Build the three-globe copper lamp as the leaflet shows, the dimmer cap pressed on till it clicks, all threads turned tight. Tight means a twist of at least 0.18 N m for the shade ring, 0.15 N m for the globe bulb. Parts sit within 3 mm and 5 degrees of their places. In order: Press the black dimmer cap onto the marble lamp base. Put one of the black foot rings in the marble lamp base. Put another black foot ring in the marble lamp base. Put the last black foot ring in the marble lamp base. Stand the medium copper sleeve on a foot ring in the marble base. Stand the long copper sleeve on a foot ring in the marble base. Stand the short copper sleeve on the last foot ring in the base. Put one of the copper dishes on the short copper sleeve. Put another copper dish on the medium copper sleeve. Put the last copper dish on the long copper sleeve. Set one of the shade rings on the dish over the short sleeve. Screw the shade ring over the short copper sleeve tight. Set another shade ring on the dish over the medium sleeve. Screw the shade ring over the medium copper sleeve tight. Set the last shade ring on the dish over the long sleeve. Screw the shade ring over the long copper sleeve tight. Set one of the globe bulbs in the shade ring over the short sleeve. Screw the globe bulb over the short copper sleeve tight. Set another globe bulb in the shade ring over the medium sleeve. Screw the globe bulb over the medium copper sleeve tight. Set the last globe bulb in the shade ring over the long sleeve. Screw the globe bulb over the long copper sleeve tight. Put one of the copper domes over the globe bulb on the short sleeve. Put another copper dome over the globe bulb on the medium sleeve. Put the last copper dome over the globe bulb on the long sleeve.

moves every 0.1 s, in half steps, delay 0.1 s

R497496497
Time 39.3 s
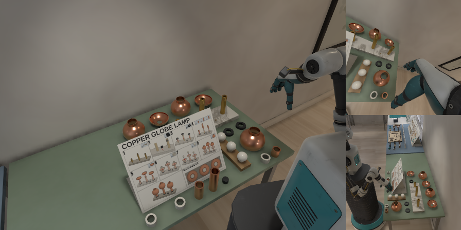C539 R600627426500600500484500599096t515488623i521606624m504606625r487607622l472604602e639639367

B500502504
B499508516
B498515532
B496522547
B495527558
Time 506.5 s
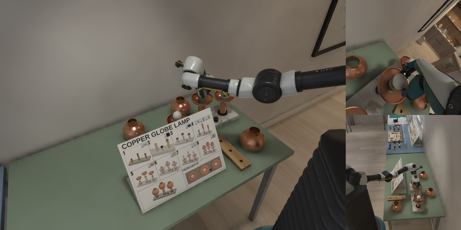C539 R532656484501600500570499572026t501526622i525569625m505565624r490543556l478542551e580608418

Rt517515498
hold
Rt514514498i498489497
Rt507506500i499495499m500498499
Rt500499500i500501500m500501500
Rt500497500i500502500m500502500
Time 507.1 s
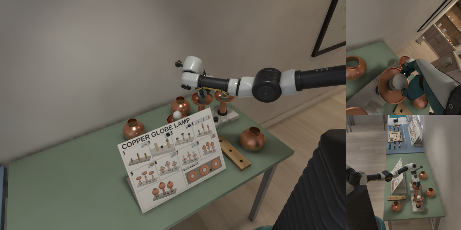C539 R532656484501600500570499571027t500526622i524570625m506566624r490543556l478542551e579607418

Rt502495500i500504500m500503500
R497492498500500500500t508487502i500512500m500512500r500499502l500499501
Rt512487502i500512500m501513500r500500504l501498505
Rt514489502i500506500m501512500r500499504l500499504
Rt508497501m501503500r500498506l501498504
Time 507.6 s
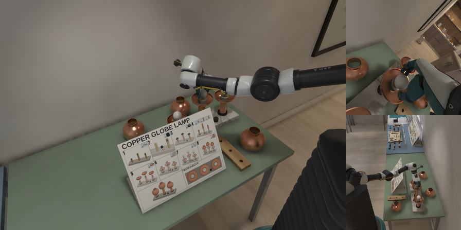C539 R530655484500600501570499571056t508511624i524583626m506582625r490543559l478540554e579605418

Rt504501500r500498505l501499505
Rr500500503
Rr500500502l500500502
R502496497r500500502l500500501
R502488497500494500500
R502478497500486500500
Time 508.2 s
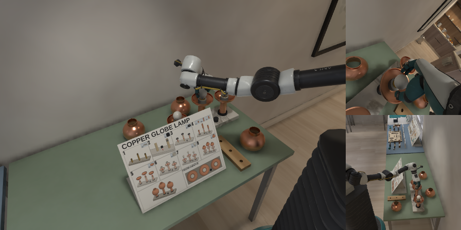C539 R531656484501600501570499571057t515511624i524583626m507583625r490541565l479539559e579606418

R502466497500470500500
R502454497500452500500
R502452497500446500500
R502458497500458500500
R502470497500476500500t500493501i500507500m500506501
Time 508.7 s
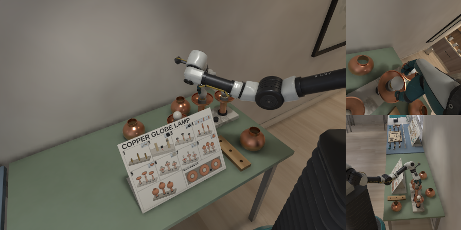C539 R531648484501600501547499588057t515511624i524582626m507583625r490541566l479539560e585616418

R502476497500488500500
R511482495500490500500t500495500m500505500
R527488490500480500500
R549498484500470500500
R568506475500460500500
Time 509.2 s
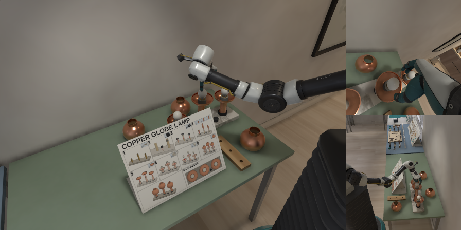C539 R533643483501600501532499595069t514504624i524589626m507589625r490541566l479539560e590621419

R581514470500456500500
R592528463500456500500
R602544456500458500500
R607560449498468499500
R605570445498478499500
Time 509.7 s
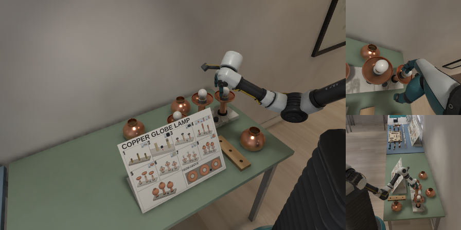C539 R553649476500600501497499600070t514504624i524589626m507589625r490541566l479539560e619639423

R597576442
R592580439499494502500
R589578434
R585574428
R575562428498500499500
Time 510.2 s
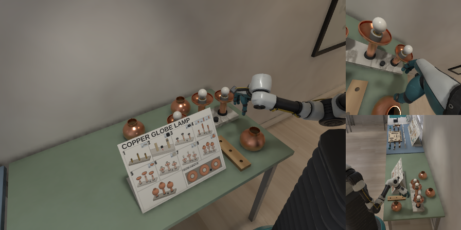C539 R577668462500600501486499599070t514504624i524589626m507589625r490541566l479539560e656645420

R565552429
R547536443498498499500
R530526460
R513520479
R503520492
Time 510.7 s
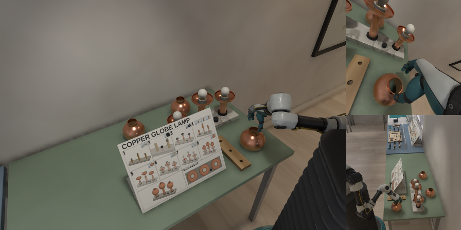C539 R591680447500600500485500599070t514504624i524589626m507589625r490541566l479539560e672648404

R500514497
hold
hold
hold
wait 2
R494500501
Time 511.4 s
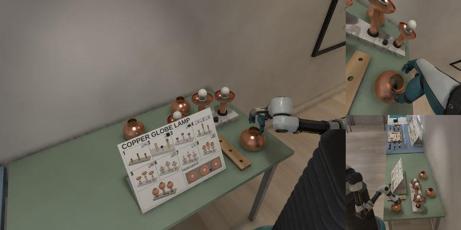C539 R592683447500600500485500599070t514504624i524589626m507589625r490541566l479539560e673648402

R492502501
hold
hold
hold
R500506497
R500518497
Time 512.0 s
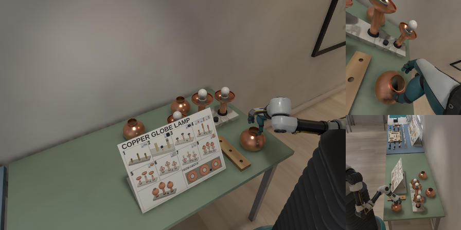C539 R591684447500600500485500599070t514504624i524589626m507589625r490541566l479539560e672648402

R500524497
R498524499t501506500i500496500m500495500
R498514499502500501500
R498506499t500506500i500496500m500495500
Rt500505500i500496500m500495500
